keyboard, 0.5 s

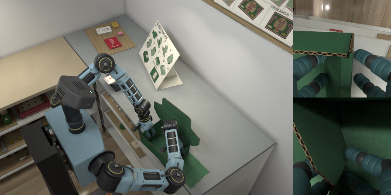R 138 1375 833, 20 95 -23, -62 30 72, 0, tips 18 -5 131, 19 11 129, -19 6 130, -19 -9 131. L -27 1354 964, 9 99 -10, -65 13 75, 33, tips 18 23 131, 19 -26 131, -19 -26 131, -19 24 131. Base. Camera 1394, -2 73 68, 100 2 0

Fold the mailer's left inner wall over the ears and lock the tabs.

L> a2 f4 w3 i2 j1 x8 thumb 0 -3 0 ring 0 -4 0
